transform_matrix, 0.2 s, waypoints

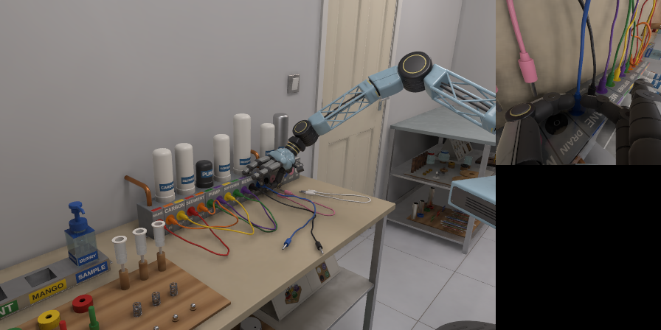R 612 705 850, -18 71 -68, -35 60 72, 7, tips 0 -18 158, 30 105 172, 0 12 160, -30 94 176. Base. Camera -698 1156 1415, 91 -27 -33, -29 -96 0
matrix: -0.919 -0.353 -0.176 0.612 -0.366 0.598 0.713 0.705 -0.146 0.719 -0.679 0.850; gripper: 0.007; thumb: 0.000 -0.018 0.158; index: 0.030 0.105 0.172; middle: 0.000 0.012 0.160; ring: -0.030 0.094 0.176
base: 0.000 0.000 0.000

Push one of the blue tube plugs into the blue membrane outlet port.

matrix: -0.918 -0.355 -0.177 0.612 -0.368 0.597 0.713 0.706 -0.147 0.719 -0.679 0.850; gripper: 0.009; thumb: 0.000 -0.020 0.157; index: 0.030 0.106 0.172; middle: 0.000 0.012 0.159
base: 0.000 0.000 0.001
